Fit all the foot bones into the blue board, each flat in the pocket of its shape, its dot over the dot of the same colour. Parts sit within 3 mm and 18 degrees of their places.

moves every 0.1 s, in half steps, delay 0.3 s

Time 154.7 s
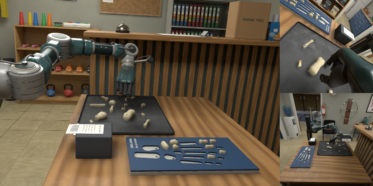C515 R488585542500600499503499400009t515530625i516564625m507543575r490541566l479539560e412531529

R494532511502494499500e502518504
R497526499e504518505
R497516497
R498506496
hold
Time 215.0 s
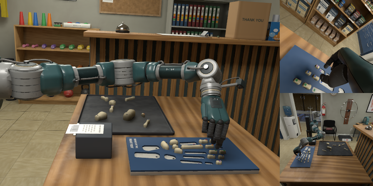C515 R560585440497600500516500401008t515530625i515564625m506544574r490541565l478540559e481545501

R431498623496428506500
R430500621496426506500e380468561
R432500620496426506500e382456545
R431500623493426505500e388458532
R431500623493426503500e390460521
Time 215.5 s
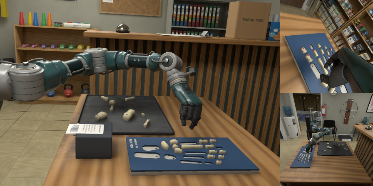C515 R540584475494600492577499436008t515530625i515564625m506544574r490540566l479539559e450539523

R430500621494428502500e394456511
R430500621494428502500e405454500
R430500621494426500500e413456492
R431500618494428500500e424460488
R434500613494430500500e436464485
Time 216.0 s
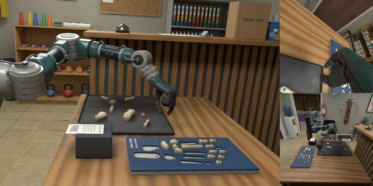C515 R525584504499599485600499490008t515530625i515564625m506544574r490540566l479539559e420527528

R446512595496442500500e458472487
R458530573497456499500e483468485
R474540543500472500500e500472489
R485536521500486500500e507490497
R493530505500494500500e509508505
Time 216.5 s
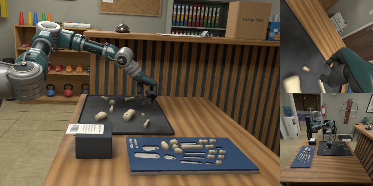C515 R510587530510598482589500545008t515530625i515564625m506544574r490540566l479539559e405517524

R498524501e507514508
R498514496e504510505
Re505506502
hold
R499498498
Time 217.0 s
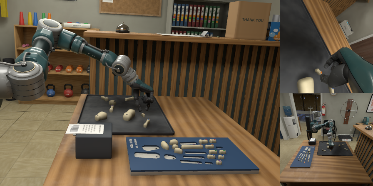C515 R508595534511598482586500551008t515530625i515564625m506544574r490540566l479539559e406517524

hold
hold
hold
R500498496
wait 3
R497506499500508500500
R497512499500514500500
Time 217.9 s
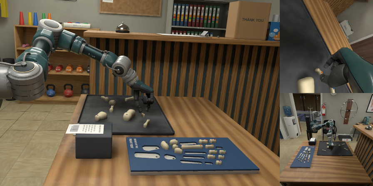C515 R508595533511598482586500551008t515530625i515564625m506544574r490540566l479539559e407517525

R497516499498510501500
R499516498t500504500i500497500
R499514498t500506500i500495500
R499510498t500506500i500495500
Rt500506500i500495500
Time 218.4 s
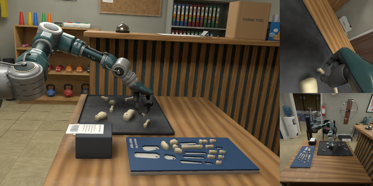C515 R508598533509598481589501545007t515531625i515563625m506544574r490540566l479539559e406521526

Rt500505500i501495500
Rt500502499i500498499
Rt501506498i501494498m500500499r500500499l500500499
Rt501507497m500500497r500500497l500500497
Ri501494498
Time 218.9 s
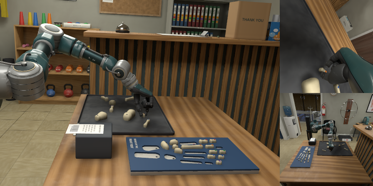C515 R508600533509598481589501545000t515536625i516558626m506544574r490540566l479539559e406522526

Rt501507498m500500497r500500497l501500497
R497490497m500500497r500500497l501501498e503490497
R498480496i501494498m500500497l500501498
R500466496
R506458489500498500500m500500497r500501498l500500499
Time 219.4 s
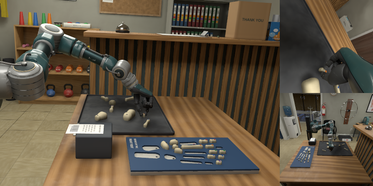C515 R508599533509598481589501545000t515537624i516558625m506544570r490540562l479540555e407521526

R519450473500494500500
R537446453500488500500
R557454427499480498500
R571470409497472497500e600438466
R582486398497466497500
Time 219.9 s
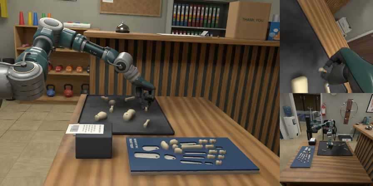C515 R512588528510598481587501549000t515537625i516558625m507544566r490541559l479540554e410513523

R585494395497460497500
R584498393496456495500
R582498393495454493500e635492439
R584498393497452493500e636498425
R584498393497448493500e635510413
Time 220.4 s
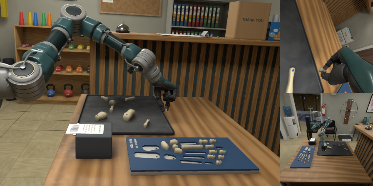C515 R536585501519597483564501576000t515537625i516558625m507544566r490541559l479540554e440502513

R585500390497446493500e632526405
R583500391499444492500e627540397
R582498393499442492500e619554389
R578500399499442492500
R563514416499450492500
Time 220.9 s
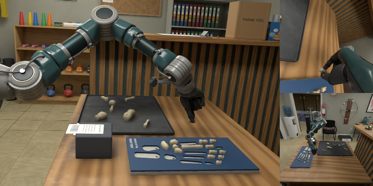C515 R557584476530595492527499596000t515537625i516558625m507544566r490541559l479540554e473505490

R544526439500460494500e567594432
R525532466500476496500
R509532485501490497500
R501526497
R500520500
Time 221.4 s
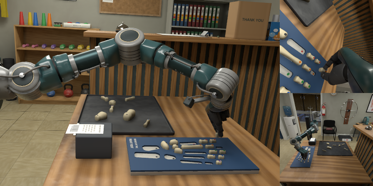C515 R572589457535593505487499599000t515537625i516558625m507544566r490541559l479540554e493524470

R498512501
hold
hold
hold
hold
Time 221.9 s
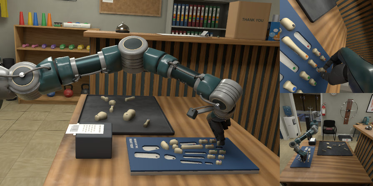C515 R573594457536593506486499599000t515537625i516558625m507544566r490541559l479540554e494527469

hold
hold
R498498501
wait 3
R497502503500498500500
R496506506500496500500
R498508505
R496508502
R496510500
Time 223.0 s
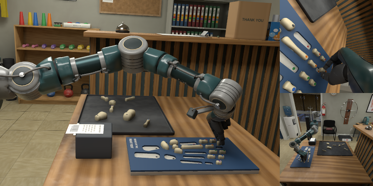C515 R573595458536593507485499599000t515537625i516558625m507544566r490541559l479540554e495527469

R497510499
R496506500
R494502500t501505499i501495499r500501500
R494500500t500502500i500498500
Rt500499500i500501500r500499500
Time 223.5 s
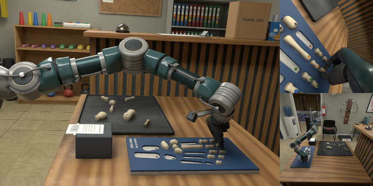C515 R573597458536593507484499599000t515537625i516558625m507544566r490541559l479540554e495528469

R498500501r500499500
Rt500498499i500502499
Rt500498500i499503500
Rt500497500i499504500
Rt500497500i499502500m500500502r500500502l500500501
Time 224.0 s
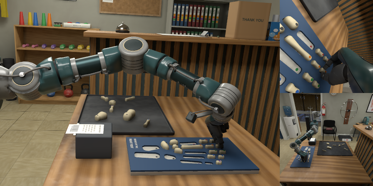C515 R572597458536593507484499599001t515535625i516559625m507544566r491541559l479540554e495527469

Rt500497500
Rr500500501
R497490499m500500502r500500501l500500501
R496480500
R495468504500498500500m500500502r500500502l500500502
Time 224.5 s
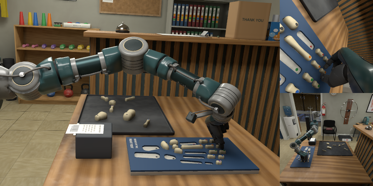C515 R572597458536593507484499599006t514532625i515562625m507544568r491540561l478540555e495528469

R491458510t501498500i500502500m500500502
R482448529498496501500m500500502r500500502l500500502
R467448552499492503500i500501500m500500502r500500502l500500502
R451464580499488503500m499500502e463452547
R437484601499486503500m499500502r500500502l501499502e456454557
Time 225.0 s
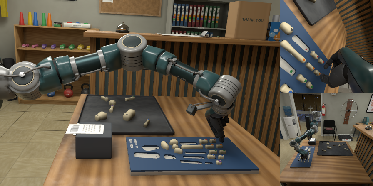C515 R571589461536593507483499598009t515530625i515564625m507544571r491540563l478540557e492523472

R430496615500484504500m500500502e450462563
R430500619498482505500m500500502e448472564
R428500620498482505500e447476560
R427498618500482504500e445480557
R427498618500482504500e446486552
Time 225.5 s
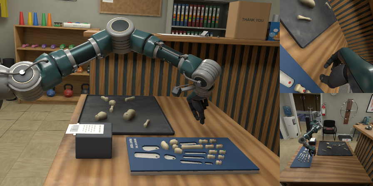C515 R555584487532594510470500595009t515530624i515564625m506543574r491540566l479539560e479511488

R429498617500482504500e447492550
R429500617498482505500e448496547
R429500617498484505500e449500544
R429498617500484504500e450504542
R427498618500482504500e453508538
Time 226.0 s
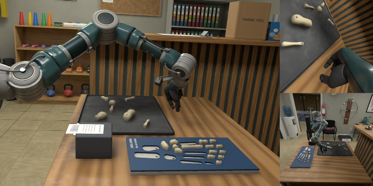C515 R536585518527595513455500589009t515530624i515564625m506543574r491540566l479539560e463507502

R429498617499482503500e457514537
R429498617497482503500e460518534
R428498615497482503500
R428498615499482503500
R427500618499482503500
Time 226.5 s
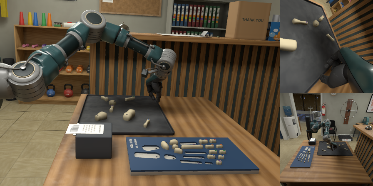C515 R517585550521597515442501581009t515530624i515564625m506543574r491540566l479539560e450508512

R427500618499484503500e485538528
R430500615500484504500e494542522
R433500607499484503500e504548520
R445514587499486503500
R459528564501490502500
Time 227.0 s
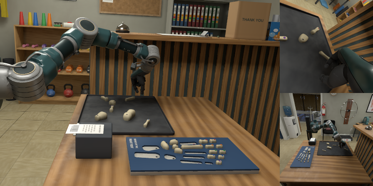C515 R499585581516598515430501571009t515530624i515564625m506543574r491540566l479539560e442516520

R478536535501494502500
R489534515
R496528502
R497520497
R498512496
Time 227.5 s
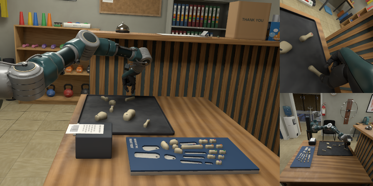C515 R489593596513598515424500565009t515530624i515564625m506543574r491540566l479539560e443528524

hold
hold
hold
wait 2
R498496494
hold
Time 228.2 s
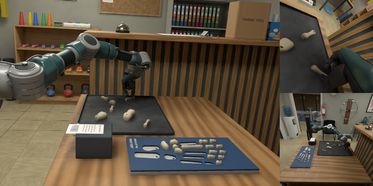C515 R489595596513598515424500565009t515530624i515564625m506543574r491540566l479539560e443529524

R496496495
hold
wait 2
R502506499
R503512503501502497500
R503516503
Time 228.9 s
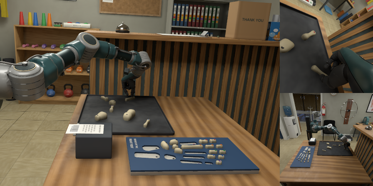C515 R489595596513598515424500565009t515530624i515564625m506543574r491540566l479539560e443529524

R500516500t500503500i500498500
R498514496t499505500i500495500
R498508496t499505500
R497502497t500505500i501495500
Rt500505500i500495500
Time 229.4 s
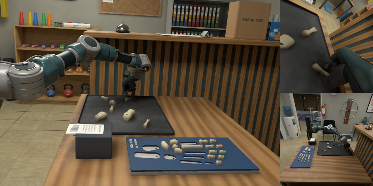C515 R490599597515598515425501566006t515532625i515562625m506543574r491540566l479539560e444532524

Rt500503500i500499500
Rt501504498i501496498m500500499l500500499
Rt501506498i501494498m500500497r499500497l500500497
Rt501507498i501493498
Rm500500497r500500497l500500497
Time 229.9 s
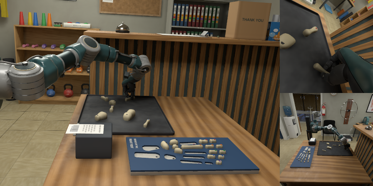C515 R490599597515598516425501566000t515536625i516558626m506544574r491540566l479539560e444532525

R498490496m500500497r500500497l501500498
R498478496m500500497l501501498
R497458497e508480493
R497444497m500500497r500501498l500501499
R498436496
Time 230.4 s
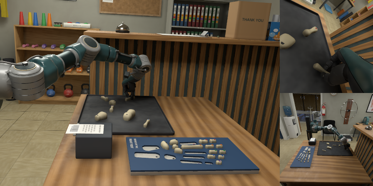C515 R490598597515598516425501566000t515536625i516558626m506544569r490540561l479539555e443531524

R497440497
R497462499
hold
R499498498
R498498496
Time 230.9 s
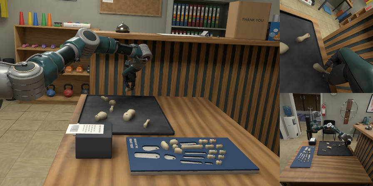C515 R490584597515598516425501566000t515536625i516558626m506544567r490541560l479540554e443524523

B499500501
B492500500
B478500498
B462501495
B449502494
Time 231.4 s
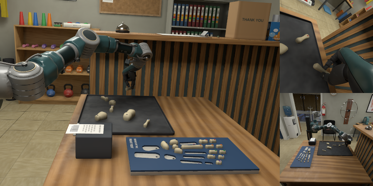C515 R490584596515598515425501566000t515536625i516558626m506544567r490541560l479540554e443524522

B442503493
B440502494
B445502494
B454501495
B467501496
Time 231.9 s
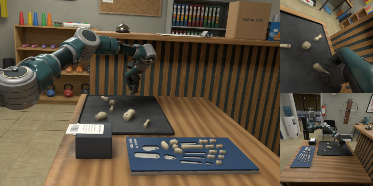C515 R497584568515598515426501567000t515536625i516558626m506544567r490541560l479540554e448524495

B483501498
hold
hold
hold
hold
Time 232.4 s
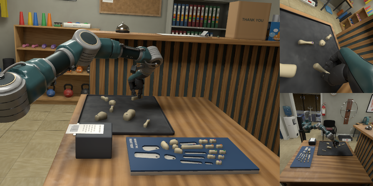C515 R500584551515598515427501568000t515536625i516558626m506544567r490541560l479540554e451525479

hold
hold
hold
hold
R500498494
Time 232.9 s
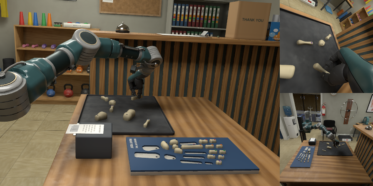C515 R500584552515598515427501568000t515536625i516558626m506544567r490541560l479540554e451524480

R503498486500502500500
R512498465500506500500
R523498441500512500500
R537496411500516500500
R549496392499520503500e507460480
R554496379499524503500e515458474
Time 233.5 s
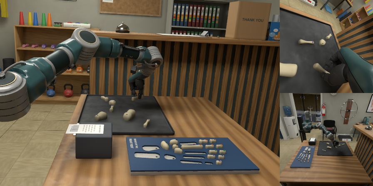C515 R502584548515598515429501570000t515536625i516558626m506544567r490541560l479540554e449521479

R556498372499526503500e520464475
R557498369498524501500e524472475
R558498371496524502500e534480473
R558498371496524502500e541484468
R558498371499524503500
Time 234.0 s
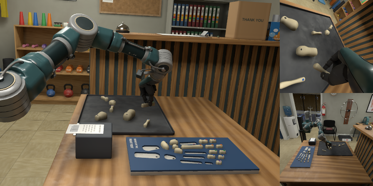C515 R516584518516598511445499583000t515536625i516558626m506544567r490541560l479540554e451509473

R558496371499526503500
R558496371498526501500
R558498371498524501500e559500459
R558498373499524503500e562502451
R556500376499524503500e564508450
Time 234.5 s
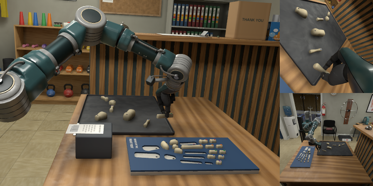C515 R531584485516598507464499593000t515536625i516558626m506544567r490541560l479540554e462506464

R551500382499522503500e558514453
R543508403498518501500e553518459
R531518427498514501500
R519526456500510500500
R507530480
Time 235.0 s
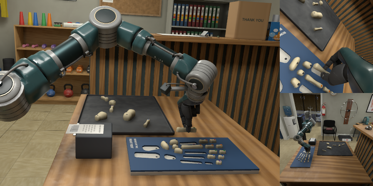C515 R546584453515599503485499599000t515536625i516558626m506544567r490541560l479540554e477507452

R500528494
R497522499
R499512498
hold
hold
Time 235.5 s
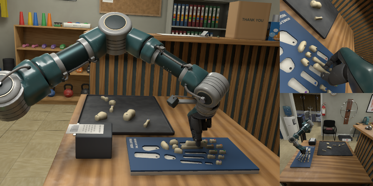C515 R550592445514599502490499600000t515536625i516558626m506544567r490541560l479540554e481511450

hold
R498510501498500501500
R498520501496502502500
R498520501
R497514499
R499506498
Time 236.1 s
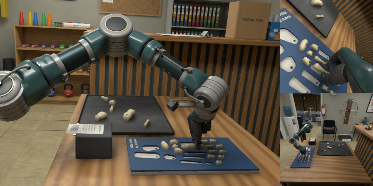C515 R550594446514599501490501600000t515536625i516558626m506544567r490541560l479540554e482512450

R502502499t501505499i501495499l500500499
Rt500502500i500498500l500500499
R499500498t500499500i500501500l500500501
Rt500499500i500502500l500500501
Rt500498499i500503499
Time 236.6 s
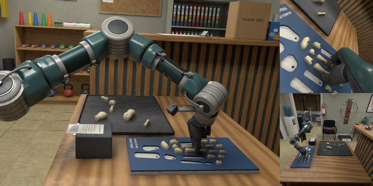C515 R551597446514599500491501600000t515536625i516558626m506544567r490541559l478541554e483513450

Rt500498500i499503500
Rt500498500i499504500
hold
Ri499504501
hold
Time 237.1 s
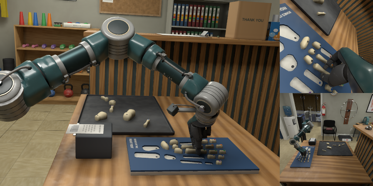C515 R551597446514599500491501600004t515533625i516560625m506544567r490541559l478540554e483513450

hold
R498492501
R498482501i500502500
R496468502t500499500i500500499m500500502r500500502l501500501
R492456507t500498500m500499503l501499503
R478448526500504500500t501493500i500505500m500498504l501498503e469472515
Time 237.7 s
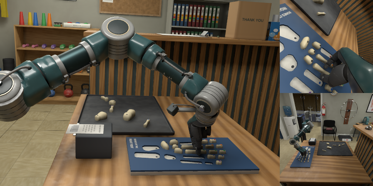C515 R551596446514599500491501600007t515532625i515563626m506544567r490541559l478540554e482513450

R463448552501508502500t501488499i500511500m500499504r500500502l500499503
R446464580501514502500m500500502r500500502
R433486601499516503500t500494500m500500502r500500502l500500502
R425498614500518504500m500501503r500500502
R423500618502518504500r500500502e409492556
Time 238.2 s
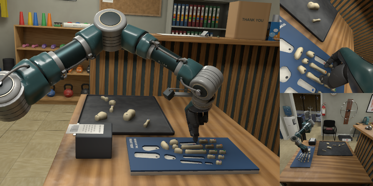C515 R546585454513599500495501600018t515523624i515570625m506542571r490541562l479539558e471505457

R421500618502520504500e406496549
R421500618502520504500r500499501e404504545
R421500618502518504500r500499501e405512543
R423498618502518504500e409518537
R423498618502518504500e411522530
